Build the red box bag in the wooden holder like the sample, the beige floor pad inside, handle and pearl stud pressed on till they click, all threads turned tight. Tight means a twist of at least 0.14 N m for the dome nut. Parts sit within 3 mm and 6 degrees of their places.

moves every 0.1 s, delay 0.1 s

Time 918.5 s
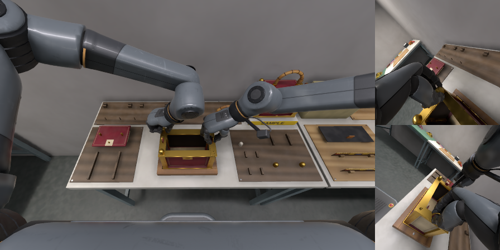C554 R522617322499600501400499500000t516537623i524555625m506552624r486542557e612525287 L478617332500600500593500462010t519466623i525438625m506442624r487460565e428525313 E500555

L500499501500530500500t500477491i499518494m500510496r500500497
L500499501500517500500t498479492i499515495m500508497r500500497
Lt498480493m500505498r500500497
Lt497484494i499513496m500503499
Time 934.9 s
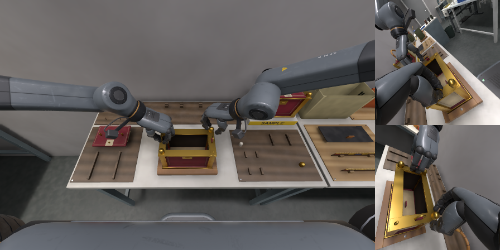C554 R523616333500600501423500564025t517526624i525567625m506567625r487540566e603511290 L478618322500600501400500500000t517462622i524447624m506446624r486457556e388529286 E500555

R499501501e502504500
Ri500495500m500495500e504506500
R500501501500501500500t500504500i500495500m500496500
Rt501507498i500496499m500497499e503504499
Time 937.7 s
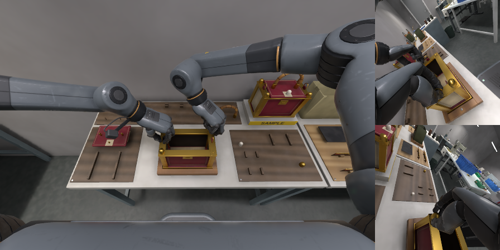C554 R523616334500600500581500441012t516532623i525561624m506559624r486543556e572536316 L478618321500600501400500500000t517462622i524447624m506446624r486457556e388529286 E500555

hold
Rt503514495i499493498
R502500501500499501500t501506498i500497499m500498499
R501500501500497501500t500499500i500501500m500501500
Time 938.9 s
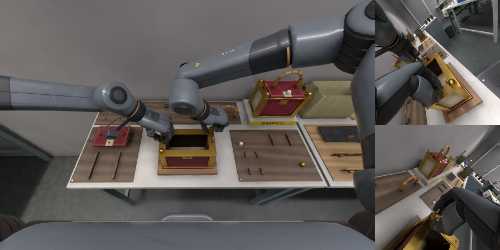C554 R523616334500600501594500533023t516527623i525566624m506566624r487542558e572526314 L478618322500600501400500500000t517462622i524447624m506447624r486457556e388529286 E500555

R501494500500451500500r500499506
R501495500500451500500r500499505
R501497500500450499500r500499504
R501499500500450499500e535485474
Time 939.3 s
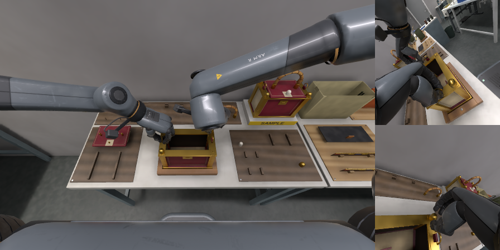C554 R523613333500600501547499588024t516527623i525567624m506567624r487541565e582517308 L478618322500600501400500500000t517462622i524447624m506447624r486457556e388529286 E500555

R501500500499450500500
R502500501499450500500
R502501501500452501500e531494470
R502502501499455501500
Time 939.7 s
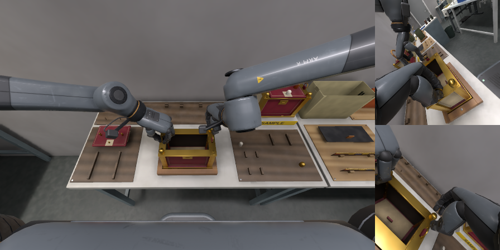C554 R523613333501600501474499597024t516527623i525567624m506567624r487541566e598513296 L478618322500600501400500500000t517462622i524447624m506447624r486457556e388529286 E500555

R501503502499462500500
R500504503500473501500e502496495
R500506503499481501500e499500501
R501507503499485501500e499502502
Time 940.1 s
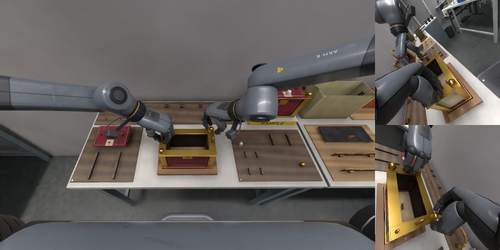C554 R523614333500600501430499572024t516527623i525567624m506567624r487541566e602510290 L478618322500600501400500500000t517462622i524447624m506447624r486457556e388529286 E500555

R501504504500491500500
R501502503501497500500
Lt507462478
hold
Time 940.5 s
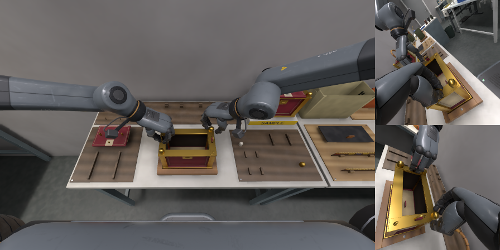C554 R523616333500600501423499564024t516527623i525567624m506567624r487541566e602510291 L478618322500600501400500500000t517462622i524447624m506447624r486457556e388529285 E500555

Rt500503500i500498500m500498500
R499501500499500500500t500504500i500496500m500496500
R498501500499501500500t500504500e503505501
Rt500504500i500496500m500496500e505506500
R500501501500501500500t500503500i500501500
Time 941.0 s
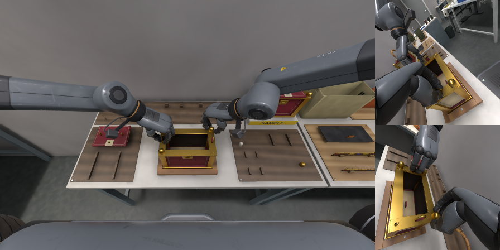C554 R523616333500600501423499564017t516530623i525564624m506563624r487541566e602511291 L478618321500600501400500500000t516462622i524447624m506446624r486457556e388529286 E500555

R501501501500501500500t501509498i500496499m500497499r500500499e504505499
R500501500499503500500t503521492i499489496m500491496r500500497e506507498
R500501499499511500500t504527488i499486495m500487494e505508499
R500501500500519499500t503523490i499488496m500488495r500500497
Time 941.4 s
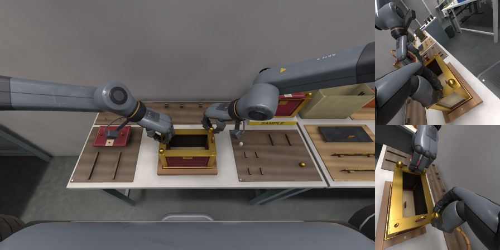C554 R523616333500600500425500566012t517534623i525562624m506562624r487541565e604513290 L478618322500600501400500500000t516462622i524447624m506447624r486457556e388529286 E500555

R500500500500529499500t504525489i499485495m500485493r500500497e498507506
R500500501500537500500r500500497
R500500502501543500500t503523491i499485495m500486494r500500497
R500500502501548500500t503521492i499487496m500487495r500500497e475509528
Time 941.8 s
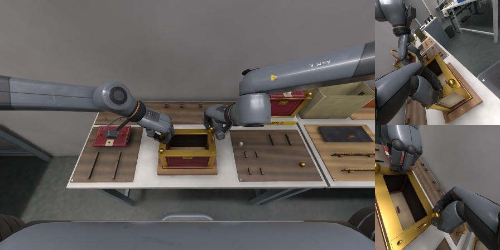C554 R523616333500600500457500590010t517535622i525562624m506562624r487541561e604517293 L478618322500600501400500500000t516462622i524447624m506446624r486457556e388529286 E500555

R500500502500550499500t503520492i499488496m500489495
R501500502500551499500t502518493i499489496m500490496r500501498
R502500502501551499500t502517494i499490497m500492496r500501498
R502500502501551499500t502515495i499491497m500492497
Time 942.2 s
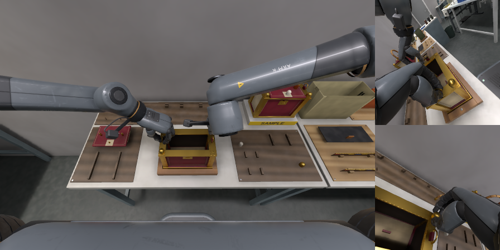C554 R523616333500600500527500596011t517534623i525562624m506561624r487541558e592522305 L478618321500600501400500500000t516462622i524447624m506446624r486457556e388529286 E500555

R502500502500550500500i499492497m500493497r500501499e469515518
R502500502500550500500t502515495
R502500502500550499500t502514495i499493498m500494497
R502500501499551499500t502515495e481511508
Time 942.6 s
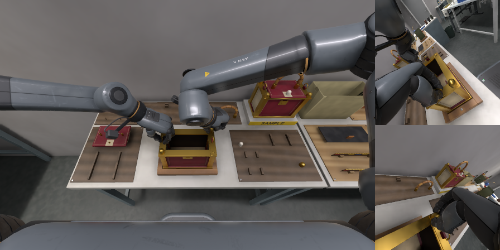C554 R522616334499600501585500552011t517533623i525561624m506561624r486542557e578529313 L478618321500600501400500500000t516462622i524447624m506446624r486457556e388529286 E500555

R502500501499551500500t502517495m500493497e485505505
R502500502500550500500t502518494i499492497e492506503
R502500502500546500500
R502500501500539500500t502516494
